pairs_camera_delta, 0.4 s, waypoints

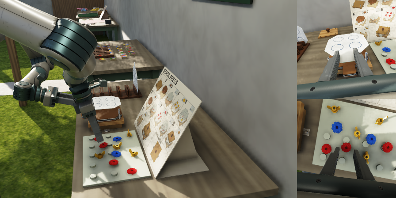R -192 142 1091, 24 86 44, 27 38 -89, 40. L -295 13 1271, 94 18 28, 20 36 -91, 39. Base. Camera 596, -2 -93 -37

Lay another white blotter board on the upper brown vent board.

R: position x=-1 y=+1 z=+0 | L: position x=+0 y=+7 z=+3 rotation rx=+0.0 ry=-0.5 rz=-0.1 grip=-7 | base forward=+0 left=+0 turn_left=+0.0
